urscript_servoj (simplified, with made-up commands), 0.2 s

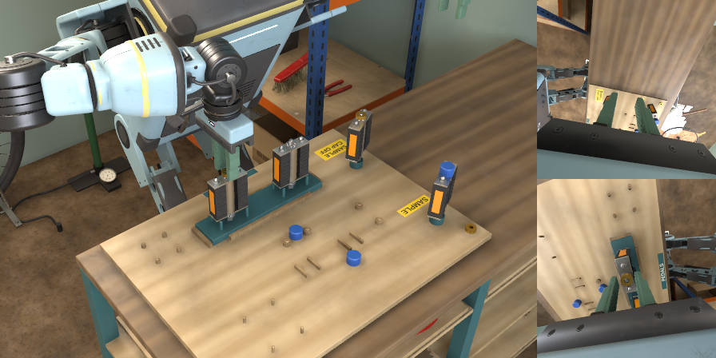R joints 147 50 -102 129 109 -86 168, 380 -194 994, 0 0 -100, -100 2 0, 29. L joints 154 53 -87 99 118 -116 -36, 437 299 1176, 0 0 -100, 100 1 0, 32. Torso joints 379. Base. Camera 1187 -723 1762, -61 47 -64, 61 79 0
right: servoj([2.5619, 0.8715, -1.7884, 2.2586, 1.9053, -1.4967, 2.9303])
right: rq_move(189)
left: servoj([2.6868, 0.9254, -1.5252, 1.7279, 2.0559, -2.0171, -0.6313])
left: rq_move(181)
set_torso([0.379])
set_base([0.000, 0.000, 0.0000])

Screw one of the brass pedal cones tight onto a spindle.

right: servoj([2.5616, 0.8653, -1.7896, 2.2533, 1.9090, -1.5026, 2.9302])
set_base([0.000, 0.000, 0.0001])
